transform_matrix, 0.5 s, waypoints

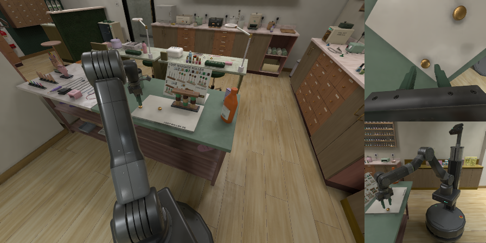R 690 -199 66, 0 0 -100, -100 5 0, 40. Base. Head -32 43. Camera -97 -44 594, 62 -38 -68, -52 -85 0
matrix: -0.053 -0.999 0.001 0.690 -0.999 0.053 0.003 -0.199 -0.003 -0.001 -1.000 0.066; gripper: 0.040
base: 0.000 0.000 0.000
head: -0.550 0.750

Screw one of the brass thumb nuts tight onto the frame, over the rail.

matrix: -0.053 -0.999 0.001 0.689 -0.999 0.053 0.003 -0.200 -0.003 -0.001 -1.000 0.032; gripper: 0.000
head: -0.548 0.751
